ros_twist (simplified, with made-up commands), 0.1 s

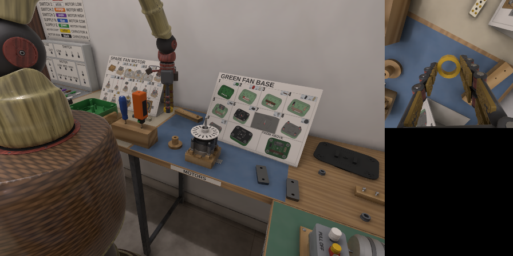R 559 -94 110, 1 1 -100, 92 39 1, 43. Base. Camera -242 -489 484, 83 28 -48, 33 -94 3

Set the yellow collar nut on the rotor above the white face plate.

twist: {linear: {x: -0.115, y: -0.151, z: 0.076}, angular: {x: -0.02, y: 0.00, z: 0.71}}
gripper: {position: 0.034}
cmd_vel: {linear: {x: 0.000, y: 0.000}, angular: {z: 0.00}}
